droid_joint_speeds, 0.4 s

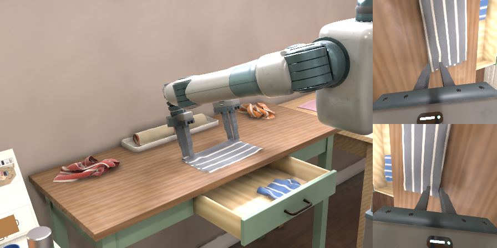R joints 76 9 -99 44 99 -86 -55, 691 -112 890, -30 1 -95, 95 -1 -30, 30. L joints 72 12 -88 44 88 -92 -59, 694 146 891, -31 0 -95, -95 1 31, 30. Torso joints 838. Base. Camera -589 1182 1622, 73 -59 -34, -64 -77 -4

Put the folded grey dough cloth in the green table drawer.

[0.12, 0.23, -0.02, 0.57, -0.15, 0.18, 0.34, 0.76, 0.09, 0.25, -0.08, 0.59, -0.06, 0.18, 0.34, 0.76, 0.000, 0.000, 0.000, 0.000]
